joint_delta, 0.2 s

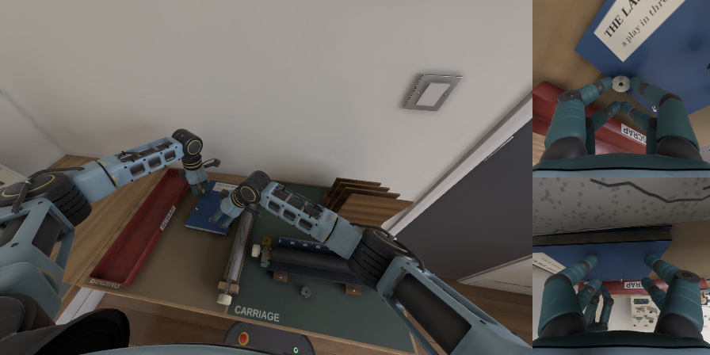R joints 51 -5 -71 71 57 -61 -109, 437 219 45, 6 59 -81, -99 11 0, 60, tips 19 -38 131, 19 38 131, -19 38 131, -19 -38 131. L joints 69 51 -80 80 76 -86 70, 516 330 38, -6 7 -100, -75 -66 0, 19, tips 18 17 131, 19 -18 131, -19 -7 127, -19 5 127. Torso joints 687. Base. Camera 129 14 586, 67 11 -74, 16 -99 0

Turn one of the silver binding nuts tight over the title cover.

R496497499488502506492506t500497500i500504500m500500500r500499500 L526502463499495532147485t500487495i500521491m500508496r500493496 T499 B500500500
